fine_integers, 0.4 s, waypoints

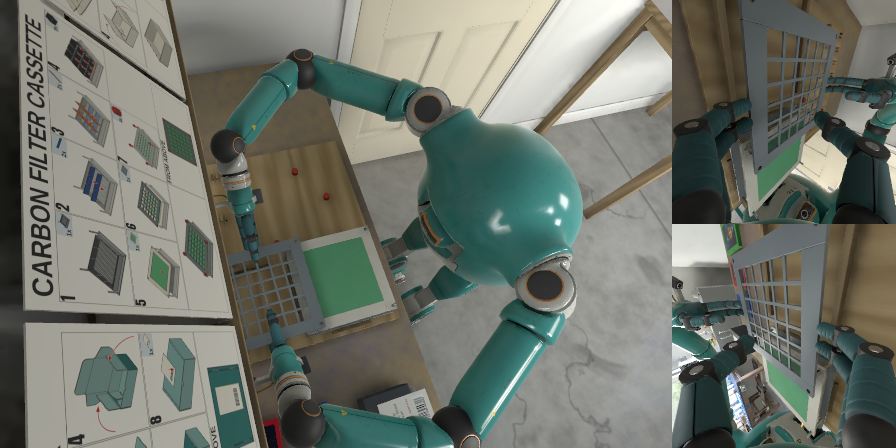R 574 -124 132, 10 76 -65, -8 -64 -76, 69, tips 0 -42 146, 12 43 147, -12 44 147. L 597 66 131, -8 -75 -65, -8 -65 76, 69, tips 0 43 145, 12 -43 146, -12 -44 147. Base. Camera 630 203 1004, -27 -32 -91, -90 42 11
57410,-12412,13188,-22701,1416,-739,6880,0,-4234,14567,1151,4347,14665,-1152,4364,14676,59713,6584,13052,22789,-1317,-488,6905,0,4273,14535,1151,-4330,14644,-1152,-4354,14656,0,0,0

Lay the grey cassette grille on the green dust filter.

48408,-10813,13451,-22607,1329,-685,5396,0,-4254,14568,1152,3802,14667,-1152,3648,14677,50724,7672,13213,22634,-1294,-560,5405,0,4246,14583,1151,-3730,14644,-1151,-3652,14656,-47,0,1
